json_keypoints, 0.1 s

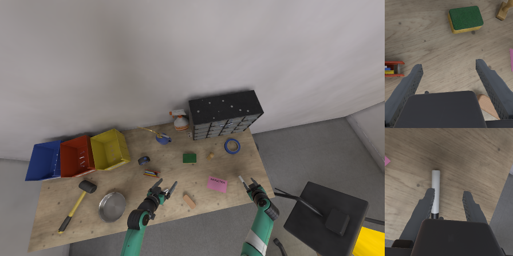R 252 -337 990, 41 -8 -91, 49 -82 29, 42. L 225 137 1054, 53 -26 -81, -11 -97 23, 80. Base. Camera 256 3 1832, 36 2 -93, 6 -100 0
{"right": {"points": [202.1, -328.2, 1099.1, 236.4, -311.8, 981.1, 267.0, -362.6, 999.3]}, "left": {"points": [161.6, 167.9, 1150.7, 219.7, 89.0, 1065.3, 230.5, 185.6, 1041.9]}, "base": [0.0, 0.0, 0.000]}

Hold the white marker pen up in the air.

{"right": {"points": [197.4, -332.6, 1079.7, 229.9, -309.1, 962.5, 263.1, -359.2, 978.0]}, "left": {"points": [161.6, 167.9, 1150.6, 219.7, 88.9, 1065.2, 230.5, 185.5, 1041.8]}}
